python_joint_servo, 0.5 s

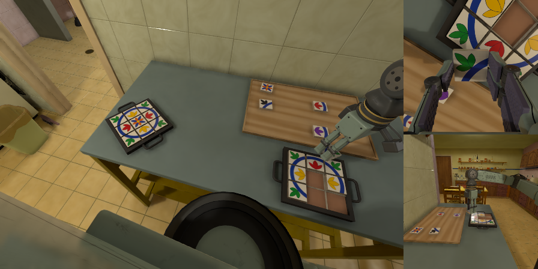R joints 90 98 -79 114 101 -97 -16, 598 -240 71, 0 0 -100, -65 76 0, 47. Torso joints 591. Base. Head 20 55. Camera 224 25 512, 54 20 -82, 35 -94 0
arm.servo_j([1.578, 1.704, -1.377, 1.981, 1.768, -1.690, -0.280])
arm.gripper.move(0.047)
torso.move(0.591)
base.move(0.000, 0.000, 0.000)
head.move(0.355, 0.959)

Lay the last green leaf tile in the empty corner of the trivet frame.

arm.servo_j([1.958, 1.695, -1.357, 2.220, 1.802, -1.663, 0.167])
arm.gripper.move(0.037)
